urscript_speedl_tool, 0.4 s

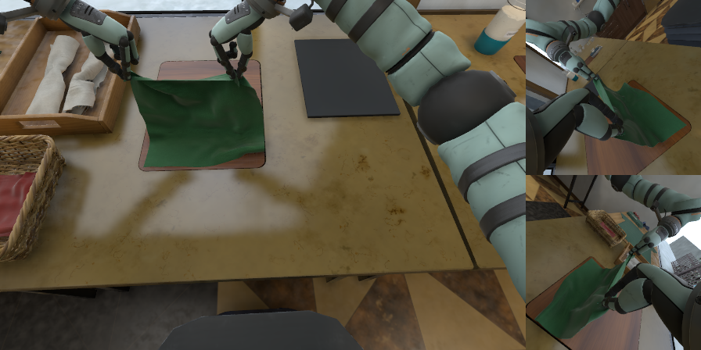R -46 315 382, 1 100 -5, -100 1 -5, 0, tips 12 32 105, 14 42 105, 5 38 53. L -234 315 374, 0 100 -6, -100 0 -4, 0, tips 9 -30 104, 15 -38 104, 5 -38 53. Base. Head -3 46. Camera 483, 1 88 48, 100 -1 0

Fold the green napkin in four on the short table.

speedl(in_tool([-0.081, 0.001, 0.069, 0.00, 0.00, 0.00]), a=5) # right
rq_move(255) # right
set_thumb([0.000, 0.000, 0.000]) # right
set_index([0.000, 0.000, 0.000]) # right
set_middle([0.000, 0.000, 0.000]) # right
speedl(in_tool([-0.079, -0.002, 0.068, 0.00, 0.00, 0.00]), a=5) # left
rq_move(255) # left
set_thumb([0.000, 0.000, 0.000]) # left
set_index([0.000, 0.000, 0.000]) # left
set_middle([0.000, 0.000, 0.000]) # left
set_base([0.000, 0.000, 0.000])
set_head([0.00, 0.00])
